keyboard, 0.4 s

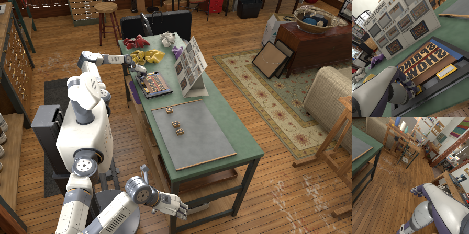R 3 981 478, 0 100 0, 100 0 7, 96, tips 15 -12 123, 21 106 124, 4 106 125, -13 107 122, -28 104 102. L -219 1211 1629, 1 100 1, -91 1 -41, 0, tips 15 -40 124, 24 -49 125, 6 -49 123, -10 -40 62, -21 -39 56. Base. Camera 1249, 2 70 71, 100 -3 0

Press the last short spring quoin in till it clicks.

L> r36 w1 thumb 0 -1 -1 middle 0 0 -1 ring 0 0 -2 little 0 -1 -3
